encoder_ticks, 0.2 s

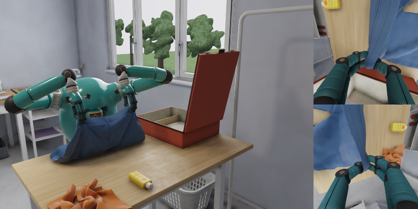R joints 109 66 -42 116 -91 104 -122, 506 -144 229, 35 10 -93, 90 25 37, 0, tips 0 -3 145, 12 10 146, -12 10 147. L joints 129 71 -61 130 -81 104 -77, 429 156 230, 36 10 -93, -89 -25 -38, 0, tips 0 11 145, 12 -2 145, -12 -2 146. Torso joints 357. Base. Camera 1778 -337 624, -87 42 -25, 44 90 -1
3290,2800,1570,3370,1008,3230,660,0,0,-3,145,12,10,146,-12,10,147,3512,2857,1352,3524,1124,3233,1175,0,0,11,145,12,-2,145,-12,-2,146,357,0,0,2048

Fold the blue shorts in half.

3293,2786,1525,3334,982,3202,636,0,0,24,127,12,-11,136,-12,-14,135,3476,2866,1337,3506,1083,3207,1139,0,0,-15,129,12,18,134,-12,18,134,358,0,0,2048
